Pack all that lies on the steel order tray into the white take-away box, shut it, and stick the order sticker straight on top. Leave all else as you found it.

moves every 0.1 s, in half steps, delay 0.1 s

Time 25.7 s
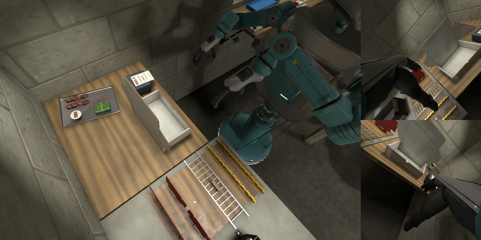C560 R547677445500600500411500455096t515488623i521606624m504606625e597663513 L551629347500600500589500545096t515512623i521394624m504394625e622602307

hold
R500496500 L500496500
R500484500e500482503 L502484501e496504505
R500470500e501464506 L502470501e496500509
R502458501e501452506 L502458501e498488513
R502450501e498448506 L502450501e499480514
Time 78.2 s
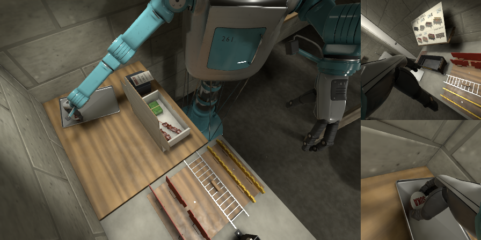C560 R377717375499600491415504553044t515515625i521574626m504574626e449635408 L579594303500600500492500600096t515512623i521394624m504394625e633584356

Rt500503499i500498499m500499499
Rt500508499i500497499m500499499
Rt501513499i499495499m500497499
R498490499t501511499
R498470499t501510499i499492499m500495499
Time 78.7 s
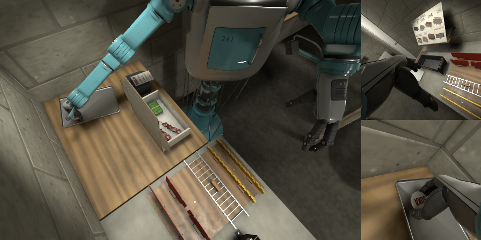C560 R377715374499600491415504553041t515518624i521574626m504573625e449635409 L579595302500600500492500600096t515512623i521394624m504394625e633584356

R504446505497502500500m500494499
R513428520
R526424542495504504500m501496499
R539434564492508507500
R550446583491510508500e525498624
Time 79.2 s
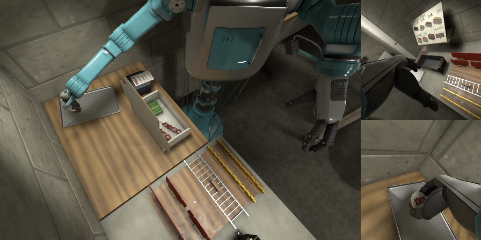C560 R382699382495599487417503555041t516517624i521573625m504572625e449635433 L579594303500600500492500600096t515512623i521394624m504394625e633584356

R557454588491512508500e539496619
R565462586491512508500e551498608
R575474584494512508500e561500598
R581484578496510509500e570500587
R589494572498510509500e577500578
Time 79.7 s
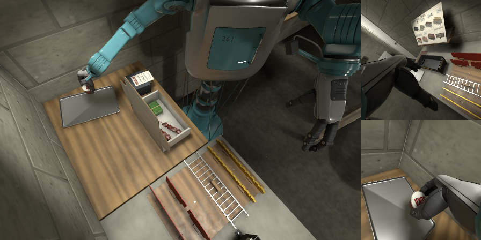C560 R401689404485597481422500563041t516517624i521573626m504573625e463634461 L579595303500600500492500600096t515512623i521394624m504394625e633584356

R592502567500510507500e580498567
R597510560500508507500e583496560
R602512551501506508500e584492551
R606514539502502507500e582492541
R606514515502494507500e574496528
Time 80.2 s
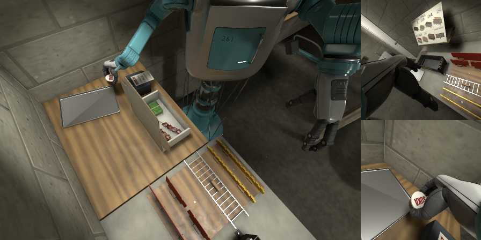C560 R430692419475595482426493567041t516517624i521573626m504573625e486633476 L579595303500600500492500600096t515512623i521394624m504394625e633584356

R607514488502486507500e542496517
R598514459504480505500t499510499i500492499m500496499e496500499
R584512435505474504500e478516479
R572508421503468502500e484530465
R568506413504464501500e488538459
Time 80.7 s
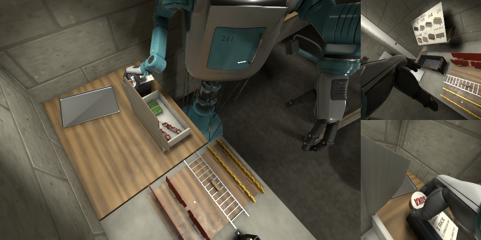C560 R452694407474595480415488551041t514517624i521573626m504573625e488636474 L579594303500600500492500600096t515512623i521394624m504394625e633584356

R565504416504462498500e488534459
R562502427505462496500e488526463
R558500439505462494500e486520469
R558498449507462490500e484514475
R557496458507462490500t502511498i500493498e483510480
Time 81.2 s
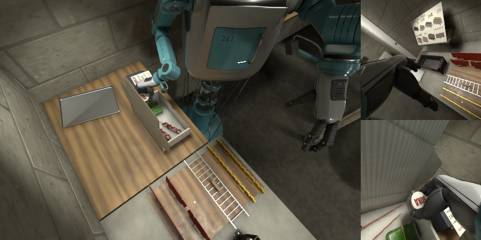C560 R469694388485597478402489518041t514517624i521573626m504573625e485643465 L579595303500600500492500600096t515512623i521394624m504394625e633584356

R554494465508464489500e482506481
R549494472510464490500
R549494474510464490500
R550496477513464490500
R548498476513466490500
